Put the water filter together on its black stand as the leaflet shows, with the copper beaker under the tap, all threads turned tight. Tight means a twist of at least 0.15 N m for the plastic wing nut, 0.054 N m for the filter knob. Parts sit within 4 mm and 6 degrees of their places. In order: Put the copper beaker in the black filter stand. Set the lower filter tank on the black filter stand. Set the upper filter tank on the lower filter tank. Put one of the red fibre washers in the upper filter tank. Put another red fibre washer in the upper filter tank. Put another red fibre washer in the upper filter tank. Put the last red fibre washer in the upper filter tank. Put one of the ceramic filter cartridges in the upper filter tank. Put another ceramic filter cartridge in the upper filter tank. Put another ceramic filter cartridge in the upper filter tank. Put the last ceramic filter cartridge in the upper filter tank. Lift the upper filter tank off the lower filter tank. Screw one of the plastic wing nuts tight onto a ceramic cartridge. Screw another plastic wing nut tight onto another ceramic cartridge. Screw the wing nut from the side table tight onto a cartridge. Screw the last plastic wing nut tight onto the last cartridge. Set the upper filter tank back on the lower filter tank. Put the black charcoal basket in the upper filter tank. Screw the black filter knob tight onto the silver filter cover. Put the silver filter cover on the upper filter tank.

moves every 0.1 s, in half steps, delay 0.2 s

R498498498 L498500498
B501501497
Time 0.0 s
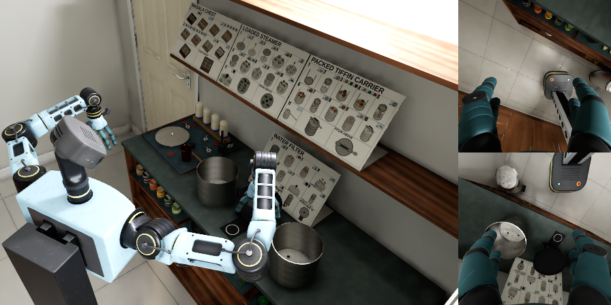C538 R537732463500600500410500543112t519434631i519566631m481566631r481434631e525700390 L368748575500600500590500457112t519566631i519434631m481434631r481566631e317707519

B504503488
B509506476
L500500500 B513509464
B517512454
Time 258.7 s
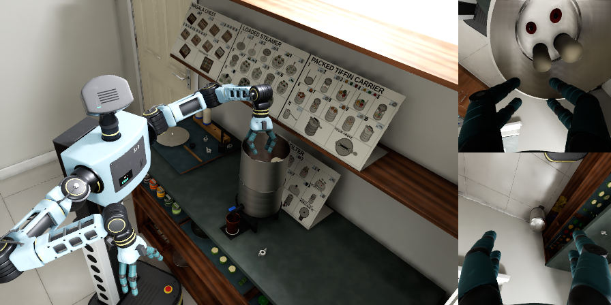C538 R447746410527596488541500591112t518433631i519566631m481566631r481434631e362712394 L540716531508595470597499525043t519529631i519470631m481471630r481529631e490697600

L378504563500450502500
L388518577502450504500
L410540575502450504500
L436564566502448504500
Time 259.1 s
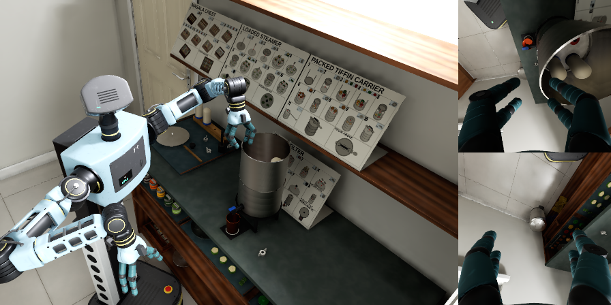C538 R447746410527596488541500591112t518433631i519566631m481566631r481434631e362712394 L520712536517595473586499551043t519529631i519470631m481471630r481529631e482698611

L469598549502448504500
L493624534500446504500
L509630524500452504500
L512618516500458502500
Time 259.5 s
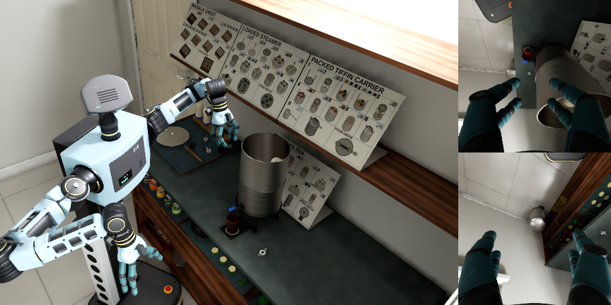C538 R447746410527596488541500591112t518433631i519566631m481566631r481434631e362712394 L508721547524595480567499574043t519529631i519470631m481471630r481529631e472705622

L510590512502468502500
L506562508502478500500
L502532506500488500500
hold
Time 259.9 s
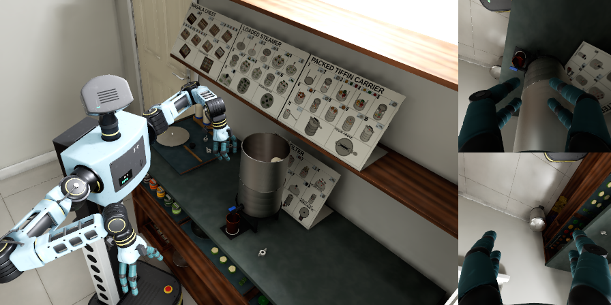C538 R447746410527596488541500591112t518433631i519566631m481566631r481434631e362712394 L510742551526596486546500589043t519529631i519470631m481471630r481529631e467711626

L498502502
hold
hold
B500500502
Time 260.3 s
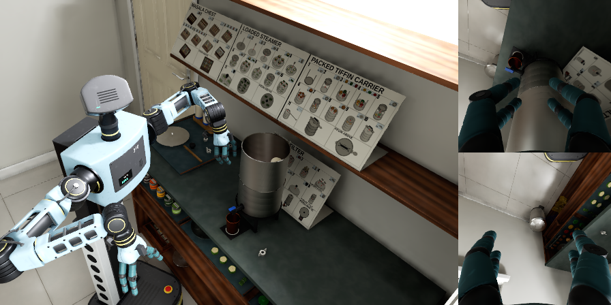C538 R447746410527596488541500591112t518433631i519566631m481566631r481434631e362712394 L511746551527596488541500591043t519529631i519470631m481471630r481529631e466712626

B498501508
B497501517
B495502527
B493502536
B491503545
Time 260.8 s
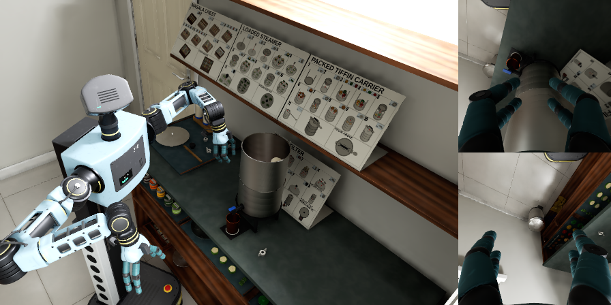C538 R450746412527596489538500592112t518433631i519566631m481566631r481434631e364712393 L509746555527596489538500593043t519529631i519470631m481471630r481529631e463712628

B490503553
B488503560
B487504566
B486504572
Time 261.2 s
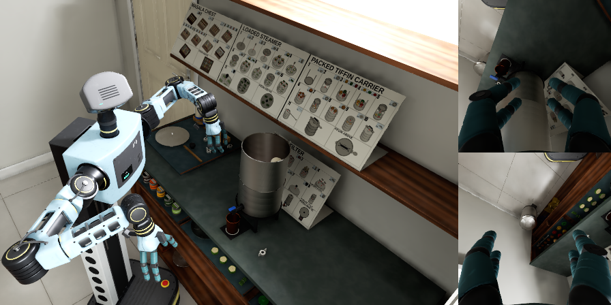C538 R461746424528596492525500597112t518433631i519566631m481566631r481434631e377712393 L500746574529596493525500597043t519529631i519470631m481471630r481529631e447712638

B485504577
B484504581
B483505584
B483505586
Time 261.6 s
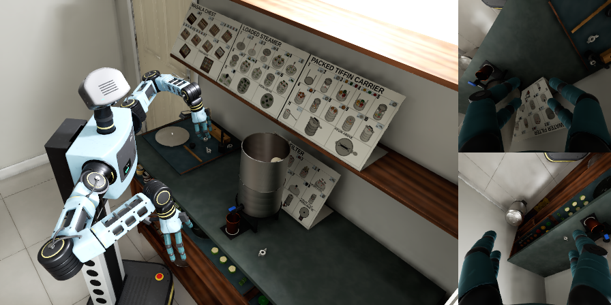C538 R475746444529596498505500600112t518433631i519566631m481566631r481434631e398712396 L482746599529596499504500600043t519529631i519470631m481471630r481529631e417712651

B483504587
B483504586
B483504585
B484505582
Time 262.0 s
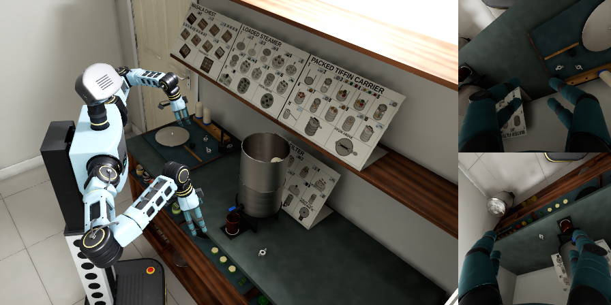C538 R485746471529596505480500598112t518433631i519566631m481566631r481434631e422712406 L454746623529596506480500598043t519529631i519470631m481471630r481529631e379712657

B485504579
B486504574
B487504569
B488504563
